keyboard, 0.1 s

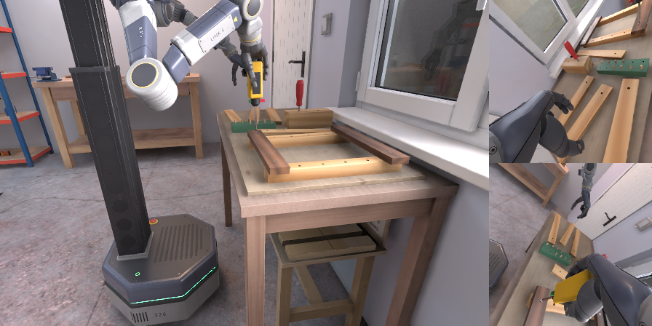R 21 83 845, 10 99 3, 11 -4 99, 36, tips 3 16 122, 21 65 124, 5 70 124, -13 71 122, -27 65 109. L -14 127 1331, 0 100 0, -90 0 44, 60, tips 15 -9 125, 23 -84 126, 6 -84 125, -10 -40 66, -22 -39 59. Base. Camera 1065, -1 39 92, 100 2 0

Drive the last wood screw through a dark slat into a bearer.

R> x15
